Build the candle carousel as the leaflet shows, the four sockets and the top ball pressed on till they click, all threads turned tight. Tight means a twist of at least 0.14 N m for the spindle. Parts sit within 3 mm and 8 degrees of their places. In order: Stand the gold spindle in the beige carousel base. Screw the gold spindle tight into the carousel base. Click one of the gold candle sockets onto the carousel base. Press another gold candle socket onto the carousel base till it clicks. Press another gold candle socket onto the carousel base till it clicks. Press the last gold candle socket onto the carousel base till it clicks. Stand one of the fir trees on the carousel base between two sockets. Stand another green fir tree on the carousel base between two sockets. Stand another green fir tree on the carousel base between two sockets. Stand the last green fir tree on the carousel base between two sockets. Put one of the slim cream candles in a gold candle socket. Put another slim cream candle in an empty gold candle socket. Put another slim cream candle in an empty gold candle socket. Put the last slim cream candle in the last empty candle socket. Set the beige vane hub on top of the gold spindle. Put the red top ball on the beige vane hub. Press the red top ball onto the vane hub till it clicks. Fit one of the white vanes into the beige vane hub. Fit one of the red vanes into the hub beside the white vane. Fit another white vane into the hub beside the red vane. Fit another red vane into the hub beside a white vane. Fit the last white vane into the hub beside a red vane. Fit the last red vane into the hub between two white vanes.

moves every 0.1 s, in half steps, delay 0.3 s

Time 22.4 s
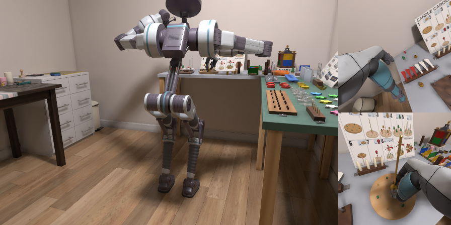C515 R592548799483590541592500540009t521537652i524576655m509556578e676507711 L507486843500600501465501406119t522514652i530370654m506370654e401487790

hold
Rt501510498i502490497
R500502500t500502500i500498500
R499502502500498500500t500499500i500501500
R499500502
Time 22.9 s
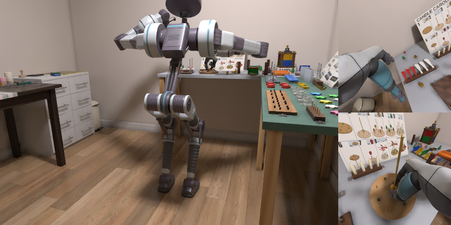C515 R592548799488590541595499530009t522536653i524577655m509556579e673509716 L507485842500600501465501406119t522514652i530370654m506370654e401487790

Rt500499500i500501500
R500498500500498500500i500501500
R500498500500492500500t501497500i500503500
R502498501500478500500
R506500502500458500500t500498500m500500501
R509500504499432502500i499503500m500499506e553474394
R509500504499414502500m500500507e557468372
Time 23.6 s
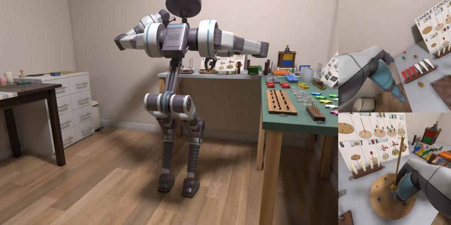C515 R592547799487590541594499533013t522534653i523580655m509556579e674508715 L507485843500600501465501406119t522514652i530370654m506370654e401487790

R509498504501408503500m500500507e548468375
R507498505500412504500m500502505e536474396
R506498507500416504500m500498505e522478425
R505498508502426505500m500498505e513470454
R505498508502434505500m500499504e509468476
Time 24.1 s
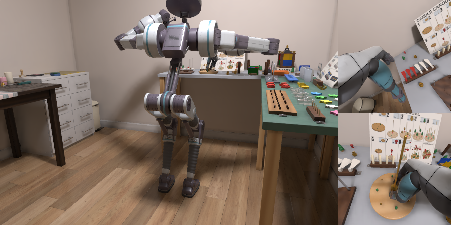C515 R592548799468591525560499580017t522532653i523584655m509556585e684502692 L508485842500600501465501406119t522514652i530370654m506370654e401487790

R503496508500438504500
R502498507501438503500
R501498509501438503500
R499500508499438502500
R497500507499436502500e480546552
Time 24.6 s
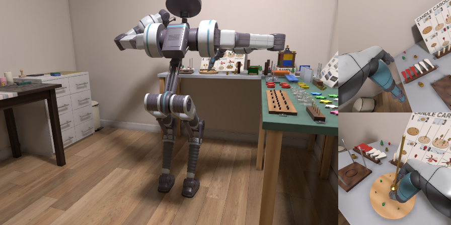C515 R593548800459591500500500600017t522532653i523584655m509555592e688496683 L507485842500600501465501406119t522514652i530370654m506370654e401487790

R495500509499424502500e468580571
R493502508499412504500e456580592
R491502507497402503500
R489498506497394501500t499499501i500498500
R488498504498404499500t500503501i501495500
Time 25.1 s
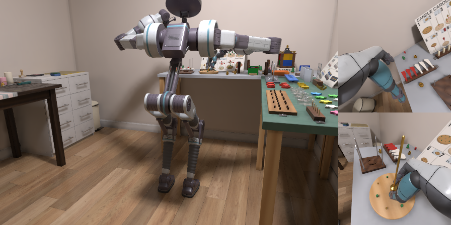C515 R593548801466591478446500584017t522532653i523584655m509555592e684504694 L507485842500600501465501406119t522514652i530370654m506370654e401487790

R490498503498428499500t500507500i501494500e443500594
R496498500498458499500i501494500e466490556
R500498500499482497500t500503500i501494500
Rt500505499i501495499
Rt500510497i501489496m500499497
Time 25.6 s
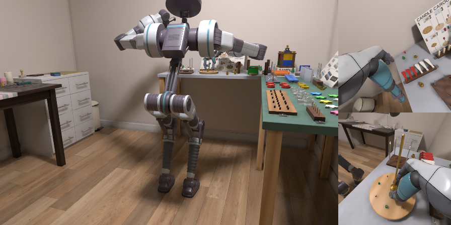C515 R591548801491591460402499520012t522534654i523580655m509555592e669512721 L507486843500600501465501406119t522514652i530370654m506370654e401487790

R500502500t501516495i502484494m500499496
R500504500t501516495i502484494
R500504500500508500500t501517495i503483495m500500496
R502504501500522500500m500500496
R504504500500546500500i503484495m500500496
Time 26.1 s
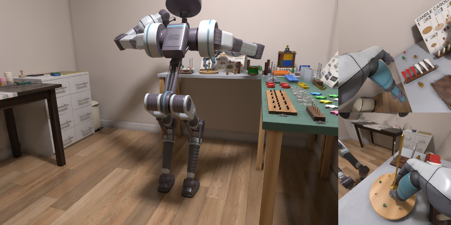C515 R592548801495591459401500512008t522537653i523577655m509554590e667511724 L507485843500600501465501406119t522514652i530370654m506370654e401487790

R510504497500572500500m500500496e553498411
R510504495500588500500e562492389
R511504494501592503500m500500496e560484382
R509504493501588503500
R507504494502582501500
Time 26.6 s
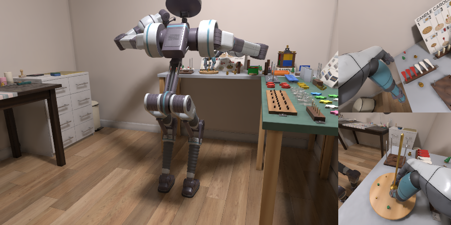C515 R592548801484591461409501541008t521537653i525576655m509554584e674511714 L507485843500600501465501406119t522514652i530370654m506370654e401487790

R505504493502576501500t503516496m500501498
R503504493502572501500
R503504493502570501500
R501504492503570499500
R499504491503570499500
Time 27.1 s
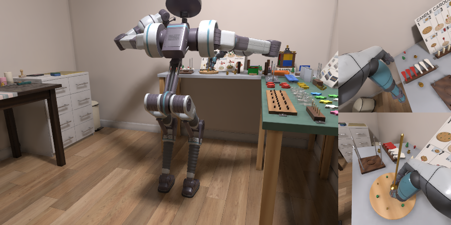C515 R593548801462591482460501592008t521537653i525577655m509554580e685506690 L507485842500600501465501406119t522514652i530370654m506370654e401487790

R498504493501568498500
R498504493501572498500
R497504492501578498500
R495504492501586498500
R494504493501590498500e459536602
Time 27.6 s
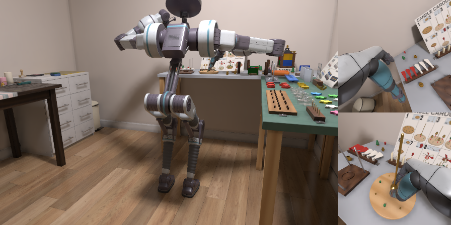C515 R593548800458591508520501598008t522537653i525577655m509555579e687505682 L507485842500600501465501406119t522514652i530370654m506370654e401487790

R493504495501580498500e452530608
R494502498499560497500e456522592
R508502501500502500500 L504502501
hold
hold
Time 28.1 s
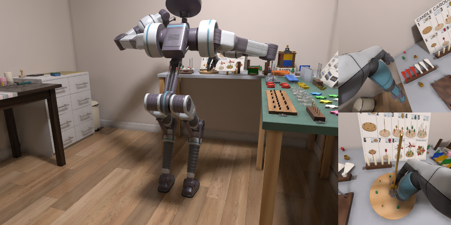C515 R592548799472590533576500565008t521537653i524577655m509555579e681513697 L507485842500600501465501406119t522514652i530370654m506370654e401487790

R503500499
hold
R504502500
Rt504517495i502484495m500501500e502486501
Re504476501
Re503472503
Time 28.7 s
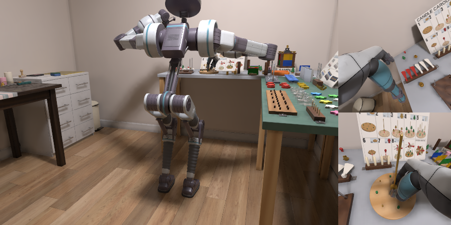C515 R593548799472590533577500564008t521537653i524577655m509555579e681513697 L507485842500600501465501406119t522514652i530370654m506370654e401487790

hold
hold
hold
hold
L500500494500506500500t500499500i500501500m500501500
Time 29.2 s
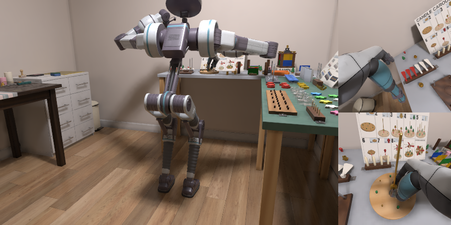C515 R594548799472590533577500564008t523537653i524577655m509556579e682509697 L508485842500600501465501406119t522514652i530370654m506370654e401487790

L499500487500512500500t500496501i500504501m500505500
L498500478500520500500t500493501i500507501m500508500
L498500471500526500500t500490501i500509501m500510500
L499500463500532500500t500489500i500510500m500511500
L500500460498536499500t500489500i500510500m500511500
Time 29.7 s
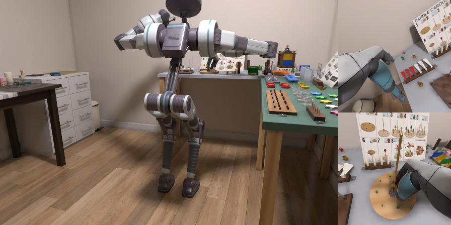C515 R593548799472590533577500564008t523537653i524577655m509556579e682509697 L507485841500600501462501408119t522512652i530372654m506371654e400487790

L499500457498538499500t499490500i500510500m500511500
L499500457498538499500t499490500i500510500m500511500
L497500456498538499500t500489500i500511500m500511500
L497500456498540499500t500489500i500510500m500511500e477500481
L497500456498540499500t500490500i500510500m500511500e484502485
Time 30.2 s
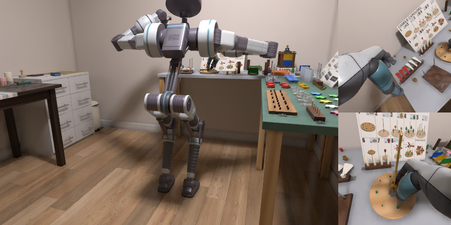C515 R593548799472590533577500564008t523537653i524577655m509556579e682509697 L507485832500600501437501422087t522496653i530388655m506389654e395489786

L499500457498540499500t500491500i500510500m500511500e489504489
L500506461498538499500t500491500i500511500m500511500
L499512468498538499500t500491500m500505500
L499518476498538499500t500491500i500506500m500505500
L500524483496538499500t500499500m500502500
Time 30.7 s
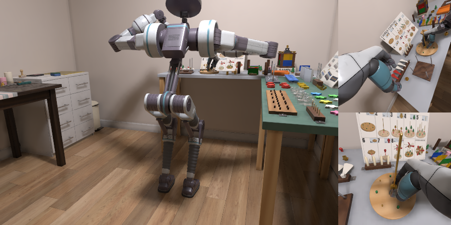C515 R593548799472590533577500564008t523537653i524577655m509556579e682509697 L507485821500600501414500448054t521480653i530405655m506406654e390490782

L499530491496534500500t501490498i500510498m500507499
L499530497497530501500t500499500i500502500m500502500
L500524500500524500500t500498500i500502500m500501500
L501518498500518500500i500497501
L500510500m500499500
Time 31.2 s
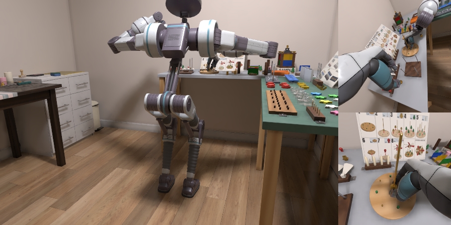C515 R593548799472590533577500564008t523537653i524577655m509556579e682509697 L507490815500600500402500479034t521470653i530416655m506415654e389494780

hold
hold
hold
L499496497500504496500
L498490495498506489500
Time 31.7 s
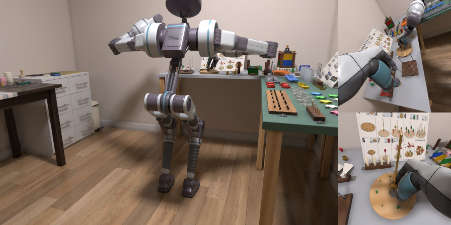C515 R593548799472590533577500564008t523537653i524577655m509556579e682509697 L507494815500600501400500492032t521468653i530416655m506416654e390496781

L495482492498510482500e475498475
L494478487499512476500e471498470
L494478483500516472500
L495482481499518470500
L494484483499516470500
L494488483497514473500
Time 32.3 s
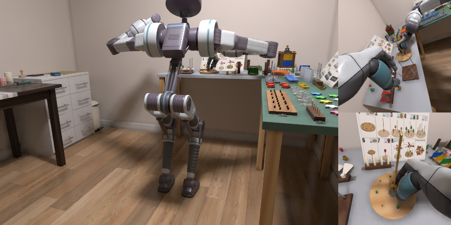C515 R593548799472590533577500564008t523537653i524577655m509556579e682508697 L506491813511599499401511499032t521468653i530416655m506416654e386496777

L496494483497512480500
L497498486499510485500
hold
hold
L500500500498500499500
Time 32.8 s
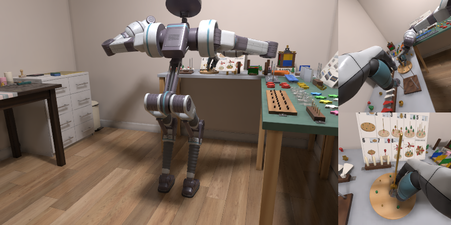C515 R593548799472590533577500564008t523538653i524577655m509556579e682509697 L506487808534594496407534512032t521468653i530416655m506416654e378498768

hold
L500500500
hold
Re504480501
Re505460504
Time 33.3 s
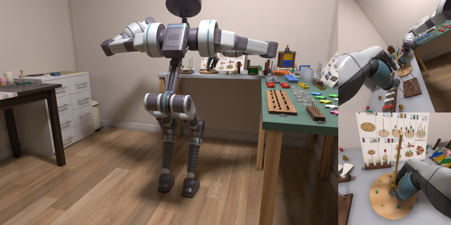C515 R593548799472590533577500564008t523538653i524577655m509556579e682509697 L506487807537593495408537514032t521468653i530416655m506416654e377498766

Re504450506
Re504450506
Re502450507
Re502450505
Re500450506
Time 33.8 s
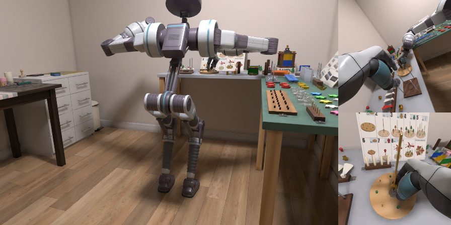C515 R593548799472590534577500564008t523538653i524577655m509556579e683502698 L506487807537593495408537514032t521468653i530416655m506416654e377498767

Re500448506
Re497450507
Re495452509
Re495448509
Re495452507
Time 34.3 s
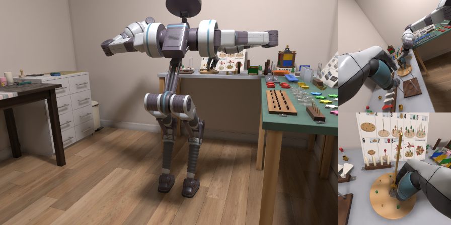C515 R593548799472590534577500564008t523538653i524577655m509556579e683489699 L506487807537593495408537514032t521468653i530416655m506416654e377499767

hold
hold
hold
hold
Rt503515496i502485495
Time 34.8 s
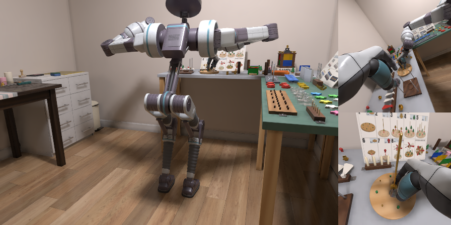C515 R593548799472590533577500564008t523538653i524577655m509556579e682479701 L506487807537593495408537514032t521468653i530416655m506416654e377499767

R500498500t501507498i501493498
Rt500499500i500499500
R502496501500498500500i500501500
hold
R500496500500498500500t501500500i500501500
R500496500500496500500t500499500i500501500
R501496503500482500500t500496500i499504500e510494474
R503498503500464500500
R505500504500444500500t500498500m500500501e521496435
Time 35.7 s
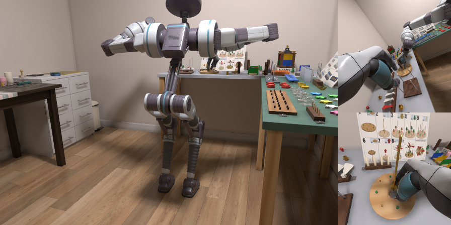C515 R594548799472590533576500565012t522535653i524579655m509556579e682478700 L506487807537593495408537514032t521468653i530416655m506416654e377499767

R507504505499430502500m500499506
R506500507499426502500i500501500m500498509e517486440
R505496508501436503500t499501500m500498509e508478462
R502496507501446503500m500500507e500468483 Le497492497
R502500505501450503500m500499504
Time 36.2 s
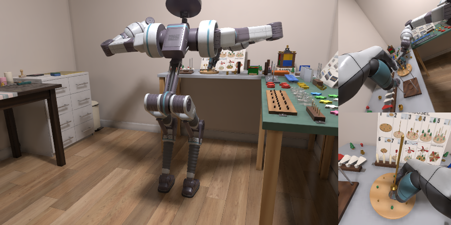C515 R593548799463591520548501588017t522532653i523583655m509556581e686477689 L506487807537593494408537514032t521468653i530416655m506416654e377499767

R502502505501452503500m499500503e493472508
R503498508501454503500
R502498507500454500500m500501501e498514516
R500500506500454500500m500501501e502550518
R498502506499454502500
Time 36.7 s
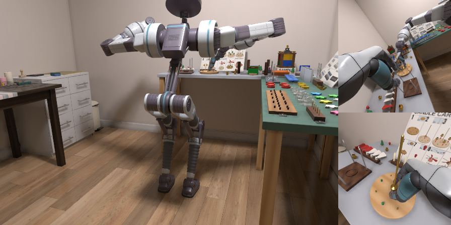C515 R594548800458591500500501600015t521532653i523584655m509553591e686471686 L506487807537593495408537514032t521468653i530416655m506416654e377498766

R498500506499454502500
R497500507499444502500
R495500507499432502500
R493502506499422502500
R491502507500410500500e456532605
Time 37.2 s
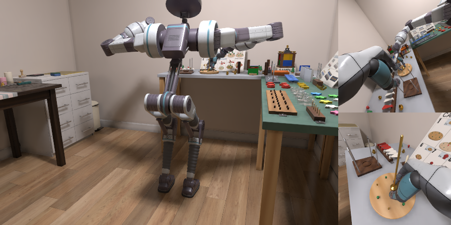C515 R594548801461591483461500592016t521533653i523584655m508554593e685478691 L506487807537593495408537514032t521468653i530416655m506416654e377498767

R489502506498402499500t500502500i500498500e438520624
R490500505498416499500t500505500i500494500e440512608 Le500500500
R493502502498440499500t500505500e453508578
R498504499498470499500t499500500i501494500
Rt500501500i500498500
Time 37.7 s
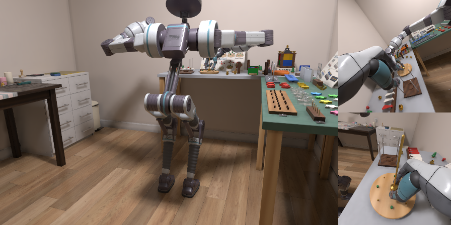C515 R593548801481591463410499544015t521533653i523584655m508554593e677488713 L506487807537593495408537514032t521468653i530416655m506416654e377498766

R503502499499498497500t500507498i501494498m500500499
Rt501513497i502488496m500499496
R500504500t501509498i502490497
R500504500498502499500m500500496
R503504499498516499500m500500496
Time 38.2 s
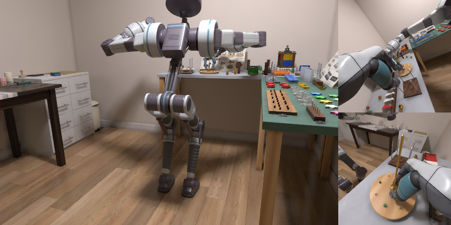C515 R593548801492591459402499518010t521536653i523579655m508555593e671489723 L506487807537593495408537514032t521468653i530416655m506416654e377498766

R504506500500536500500t501510497i501489497m500500496
R508504497500564500500t501513497i501488497m500500496e548490420
R510504495500586500500t501514496i502486496m500500496
R511504494502592501500t501516496i502485496m500500496e554472388
R509504493502590501500i502484495m500500496
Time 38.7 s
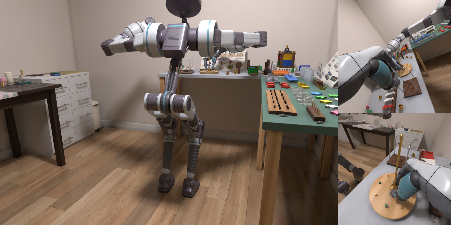C515 R593548801488590459404500529008t522537653i524577655m508554586e673489719 L506487807537593494408537514032t521468653i530416655m506416654e377498766

R507504492503578499500m500501497
R505504493503564499500
R504504495502556501500e512456453
R504504495502552501500
R502504494503550499500
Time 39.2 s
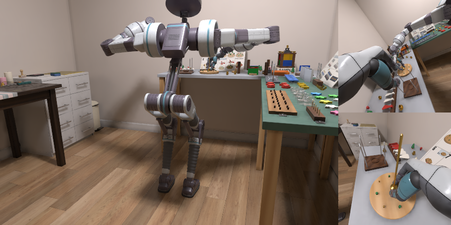C515 R593548801465591477448501585008t522537653i524577655m509554580e684482695 L506487807537593495408537514032t521468653i530416655m506416654e377498766

R500504494501550498500e506494474 Le498500499
R500504494500548500500e509528476 Le498500499
R500504494500548500500e509554482
R500506494501554498500e509566488
R498506493501562498500
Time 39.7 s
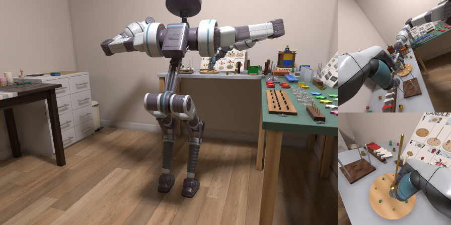C515 R594548800458591496491501600008t522537653i524577655m509555579e686474686 L506487807537593495408537514032t521468653i530416655m506416654e377498766

R498504493501570498500
R497504492501580498500
R494504493501590498500e470516596
R492504493501596498500e453506628
R491504495499600497500e433508652
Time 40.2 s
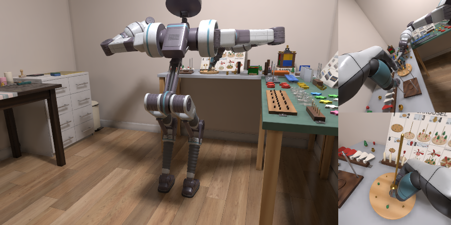C515 R594548800461591516540501592008t523537653i524577655m509555579e687486686 L506487807537593495408537514032t521468653i530416655m506416654e377498766

R491504496499588497500e429502642
R492502499498566495500e438494611
R496502500498542495500e458496572
hold
hold
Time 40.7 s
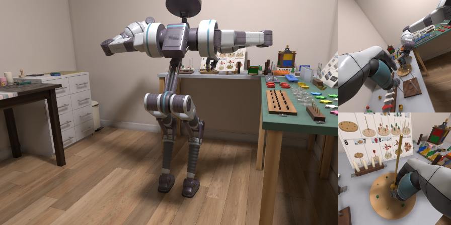C515 R593548799484590540594501535008t522537653i524577654m509555579e676489714 L506487807537593495408537514032t521468653i530416655m506416654e377498766

hold
R500502500t500508498i501493498
R500500500500500500500t499500500i500499500
Rt500499500i500501500
R502498501500498500500
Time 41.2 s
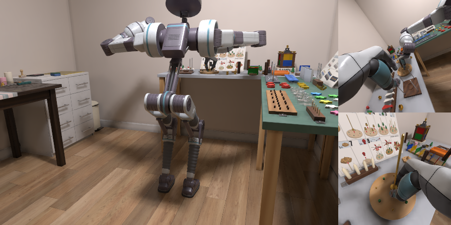C515 R593548799493591542598500517009t522537653i524577654m509555579e671488723 L506487807537593495408537514032t521468653i530416655m506416654e377498766

Rt500499500i500501500
R500496500500496500500
R502496501500484500500t500497500i499504500
R504498501500466500500e532486450
R507500503499438502500m500500501
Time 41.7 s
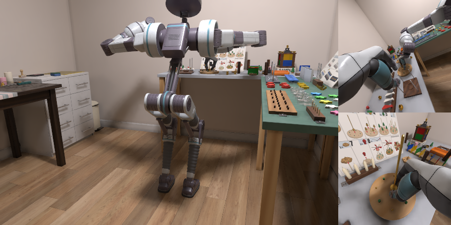C515 R593548799492591541598500518012t521534654i523579655m509555579e671488722 L506487807537593495408537514032t521468653i530416655m506416654e377498766

R509500504499414502500t500500499i500502500m500500502e568486367
R509500504501402503500t500501500m500499509e565490353
R509498505503402503500m500499506e550494365
R506498507503412503500e534494395
R506496507502422505500m500500503e519492428
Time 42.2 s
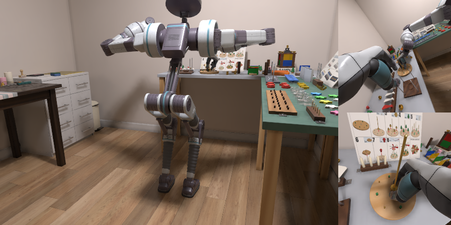C515 R594548800475591532578500562017t521532653i523583655m509555581e680486706 L506487807537593495408538514032t521468653i530416655m506416654e377498766

R502500505500428504500e509486459
R503496508500436504500m500500503e503470480
R503498508501444503500m500500503
R502498507501448503500
R500500506501448503500m500500503
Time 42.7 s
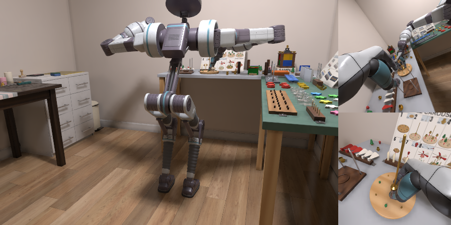C515 R594548800460591507518501598016t521532654i523584655m509554589e687482685 L506487807537593495408537514032t521468653i530416655m506416654e377498766

R499498508501448503500m500501502e495530524
R499500508499446502500e496554528
R498502506499444504500e493554536
R496500505499436504500
R493500506499426502500
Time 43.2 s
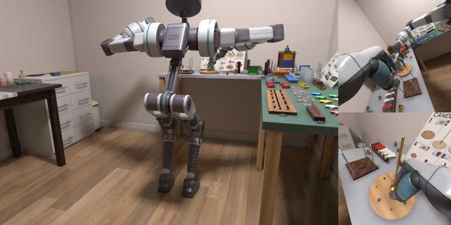C515 R594548801461591488472500596016t521532654i523584655m509554593e686481687 L506487807537593495408537514032t521468653i530416655m506416654e377498766

R491498507497414501500e460532598
R491500507497406501500e447524617
R489500506497408501500t500503500i500498500e441516616
R490502503498426499500t500506500i500494500e447510595
R493498502498450499500i501491500
